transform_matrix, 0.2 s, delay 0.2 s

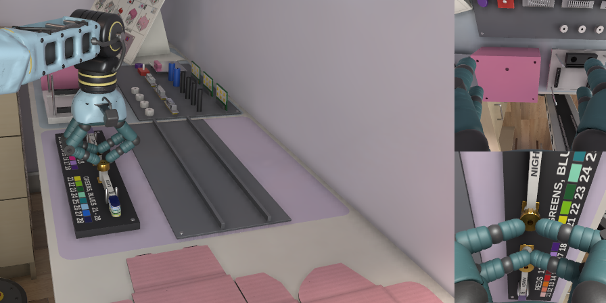R 365 -268 814, 0 0 -100, -100 -8 0, 9, tips 19 -12 109, 19 13 109, -19 6 108, -19 -6 108. L 498 246 1023, 0 0 -100, 0 -100 0, 112, tips 19 66 131, 19 -66 131, -19 -66 131, -19 66 131. Base. Camera 243 -1046 1216, 38 82 -43, 92 -38 8
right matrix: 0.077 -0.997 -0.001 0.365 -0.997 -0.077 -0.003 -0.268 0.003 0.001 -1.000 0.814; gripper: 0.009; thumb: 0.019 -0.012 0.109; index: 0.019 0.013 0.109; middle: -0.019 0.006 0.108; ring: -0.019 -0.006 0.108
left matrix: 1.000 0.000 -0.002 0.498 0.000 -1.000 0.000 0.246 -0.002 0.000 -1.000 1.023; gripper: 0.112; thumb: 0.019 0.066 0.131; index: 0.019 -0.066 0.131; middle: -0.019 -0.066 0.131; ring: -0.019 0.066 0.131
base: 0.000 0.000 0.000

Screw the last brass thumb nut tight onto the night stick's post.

right matrix: -0.694 -0.720 0.002 0.380 -0.720 0.694 -0.001 -0.273 -0.001 -0.002 -1.000 0.813; gripper: 0.000; thumb: 0.019 -0.009 0.107; index: 0.019 0.007 0.105; middle: -0.019 0.002 0.105; ring: -0.019 -0.002 0.105
left matrix: 1.000 0.000 -0.002 0.498 0.000 -1.000 -0.001 0.247 -0.002 0.001 -1.000 1.023
